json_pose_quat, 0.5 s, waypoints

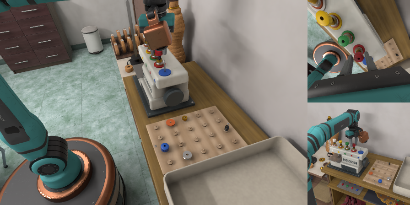R 593 -104 227, 0 0 -100, 79 -62 0, 34. Camera 300 -634 530, 32 67 -67, 87 -49 -8
{"arm": {"position": [0.593, -0.104, 0.227], "rotation": [0.001, -0.899, -0.438, 0.001], "gripper": 0.034}}

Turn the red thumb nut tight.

{"arm": {"position": [0.593, -0.104, 0.228], "rotation": [0.002, -0.466, -0.885, -0.001]}}
